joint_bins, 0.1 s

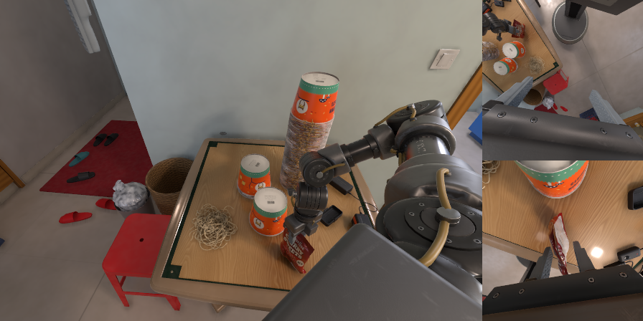R joints 71 74 -111 124 -58 -25 -38, 294 -439 141, 0 0 -100, -14 -99 0, 41. L joints 160 -10 -146 67 76 93 -69, 386 -28 762, 0 0 -100, 0 100 0, 110. Torso joints 869. Camera 116 -54 813, 58 -47 -66, -63 -78 0

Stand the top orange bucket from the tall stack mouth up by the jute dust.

128 128 128 128 128 128 128 85 128 128 128 128 128 128 128 255 128
